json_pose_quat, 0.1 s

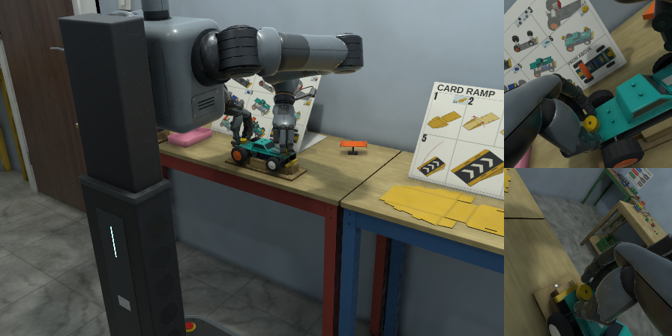R 420 -119 85, -3 0 -100, -87 -49 3, 30, tips 16 23 123, 26 70 124, 6 70 125, -13 40 67. L 413 56 85, 3 -1 -100, -100 -9 -3, 30, tips 17 -24 124, 26 -70 124, 6 -70 124, -13 -41 66. Base. Camera -785 -937 673, 71 57 -41, 61 -79 -4
{"right": {"position": [0.420, -0.119, 0.085], "rotation": [0.010, 0.862, -0.507, -0.014], "gripper": 0.030, "thumb": [0.016, 0.023, 0.123], "index": [0.026, 0.070, 0.124], "middle": [0.006, 0.070, 0.125], "ring": [-0.013, 0.040, 0.067]}, "left": {"position": [0.413, 0.056, 0.085], "rotation": [0.009, -0.739, 0.674, -0.015], "gripper": 0.030, "thumb": [0.017, -0.024, 0.124], "index": [0.026, -0.070, 0.124], "middle": [0.006, -0.070, 0.124], "ring": [-0.013, -0.041, 0.066]}, "base": [0.000, 0.000, 0.000]}

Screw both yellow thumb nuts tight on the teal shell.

{"right": {"position": [0.420, -0.119, 0.086], "rotation": [0.012, 0.918, -0.395, -0.010], "index": [0.025, 0.069, 0.124], "middle": [0.006, 0.069, 0.125], "ring": [-0.013, 0.040, 0.066]}, "left": {"position": [0.413, 0.054, 0.085], "rotation": [0.016, -0.813, 0.582, -0.014], "gripper": 0.029, "index": [0.025, -0.069, 0.124]}}
